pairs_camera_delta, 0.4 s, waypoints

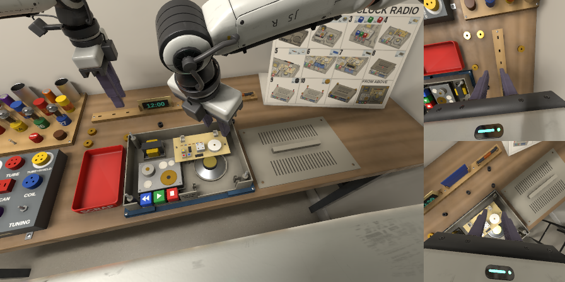R 13 -37 456, 18 32 93, 81 49 -32, 41. L -272 -126 536, 0 57 82, -20 -80 56, 33. Base. Head -10 55. Camera 465, 0 -57 -82

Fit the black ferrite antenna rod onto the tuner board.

R: position x=+31 y=-64 z=+42 rotation rx=-3.5 ry=+2.8 rz=+15.2 grip=-13 | L: position x=+0 y=+0 z=+0
